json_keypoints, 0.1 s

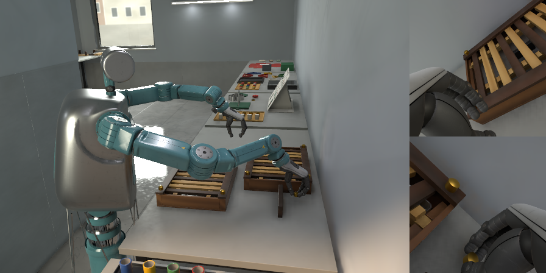R 719 -353 40, 0 0 -100, 87 -49 0, 10, tips 15 33 124, 24 57 126, 6 59 126. L 661 98 140, 1 1 -100, -97 26 0, 27, tips 15 -26 124, 24 -68 125, 6 -68 125. Base. Camera 49 -1386 686, 28 90 -33, 95 -30 -4
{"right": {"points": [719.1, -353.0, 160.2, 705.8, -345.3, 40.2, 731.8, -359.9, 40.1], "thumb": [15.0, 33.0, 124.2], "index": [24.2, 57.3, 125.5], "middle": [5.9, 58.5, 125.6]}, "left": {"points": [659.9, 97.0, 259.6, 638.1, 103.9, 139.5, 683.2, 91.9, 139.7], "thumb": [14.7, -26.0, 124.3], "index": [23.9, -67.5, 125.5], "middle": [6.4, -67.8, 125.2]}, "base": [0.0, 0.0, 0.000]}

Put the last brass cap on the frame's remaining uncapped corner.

{"right": {"points": [719.1, -352.9, 163.6, 710.0, -347.7, 43.7, 727.4, -357.5, 43.6], "thumb": [16.0, 43.2, 120.7], "index": [23.1, 52.2, 123.8], "middle": [6.1, 53.5, 123.4]}, "left": {"points": [659.9, 97.0, 259.4, 638.3, 103.8, 139.3, 682.9, 92.0, 139.5], "thumb": [15.0, -26.6, 124.3], "index": [23.9, -67.1, 125.4], "middle": [6.3, -67.1, 125.2]}, "base": [-0.1, 0.2, 0.000]}
